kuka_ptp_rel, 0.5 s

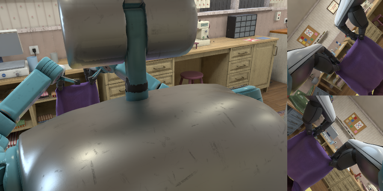R joints 77 11 -42 83 15 -68 25, 730 -67 240, 52 0 -85, 82 28 50, 1, tips 16 34 125, 22 50 126, 5 50 126. L joints 85 15 -55 82 20 -66 36, 729 54 240, 52 0 -85, -82 28 -50, 0, tips 13 -37 124, 21 -51 126, 4 -50 125. Torso joints 219. Base. Camera -214 147 547, 83 -41 -38, -46 -89 -5

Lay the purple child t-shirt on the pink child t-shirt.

R: PTP_REL {A1 -6.96, A2 4.07, A3 -2.13, A4 12.79, A5 -4.63, A6 -2.83, A7 5.17}
R: GRIP(0.0)
L: PTP_REL {A1 -6.16, A2 3.82, A3 -1.21, A4 12.48, A5 -6.00, A6 -3.86, A7 5.22}
